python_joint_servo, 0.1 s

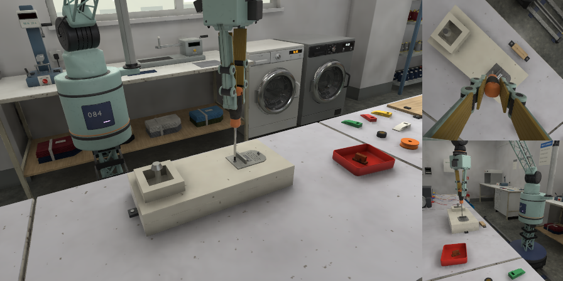R joints -19 43 79 0 58 164, 882 291 248, 0 0 -100, -57 82 0, 31. Torso joints 146. Camera 1455 -29 461, -82 36 -45, 43 90 -5
arm.servo_j([-0.328, 0.753, 1.376, 0.003, 1.012, 2.865])
arm.gripper.move(0.031)
torso.move(0.146)

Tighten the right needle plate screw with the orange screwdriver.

arm.servo_j([-0.329, 0.752, 1.371, 0.003, 1.019, 2.622])
arm.gripper.move(0.000)
